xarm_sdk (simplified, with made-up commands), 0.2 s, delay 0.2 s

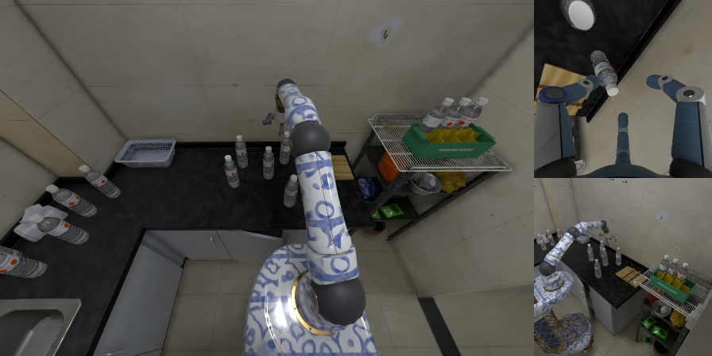R 773 92 313, 42 5 -91, 90 10 42, 76, tips 0 -46 147, 40 23 147, -40 23 147. Base. Head 0 52. Camera 16 151 850, 62 0 -78, 0 -100 0
arm.set_servo_cartesian([773.4, 91.8, 312.9, 155.0, 0.1, 96.3])
arm.set_gripper_position(453)
arm.move_thumb(0.0, -45.5, 146.8)
arm.move_index(39.9, 22.7, 146.5)
arm.move_middle(-39.8, 23.1, 146.6)
base.move(0.0, 0.0, 0.0)
head.move(0.0, 51.7)

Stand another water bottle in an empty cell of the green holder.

arm.set_servo_cartesian([773.3, 91.5, 313.0, 154.9, 0.0, 96.3])
arm.set_gripper_position(452)
arm.move_thumb(0.0, -45.5, 147.0)
arm.move_index(40.1, 23.0, 146.5)
arm.move_middle(-39.7, 23.1, 146.7)
base.move(-2.0, 12.5, 0.0)
head.move(-0.1, 51.6)
